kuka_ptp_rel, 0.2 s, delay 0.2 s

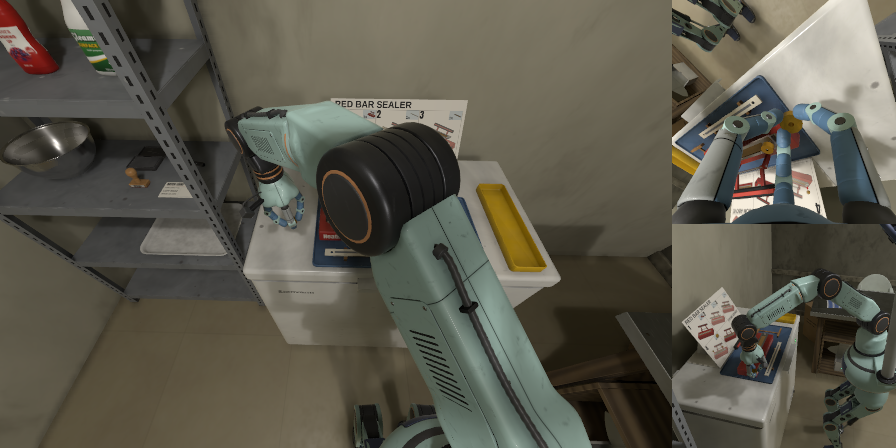R joints -37 41 67 -11 75 18, 471 325 135, -7 -17 -98, 92 37 -13, 19, tips 0 -10 147, 18 10 147, -19 10 148. Torso joints 272. Base. Head 0 52. Camera 48 210 665, 62 0 -79, 0 -100 0

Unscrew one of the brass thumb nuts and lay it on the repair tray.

PTP_REL {A1 0.89, A2 1.69, A3 2.41, A4 2.34, A5 -5.38, A6 4.55}
GRIP(4.5)
